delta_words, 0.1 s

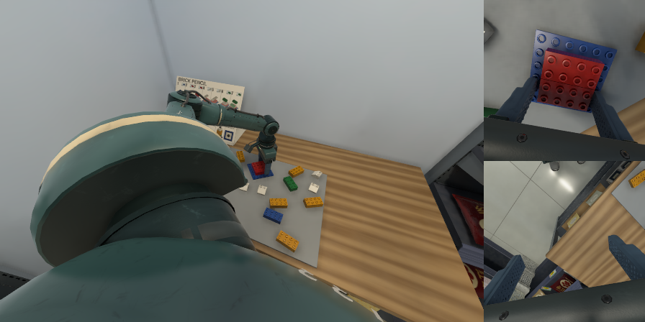R 326 186 -14, 0 100 0, -50 0 87, 110. L 98 540 540, 0 100 0, -25 0 97, 70. Base. Head 60 43. Camera 574, 0 69 73, 100 0 0

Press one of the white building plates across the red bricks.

R right 0 L left 10 up 22 away 5 cw 3 B500500500 E499500
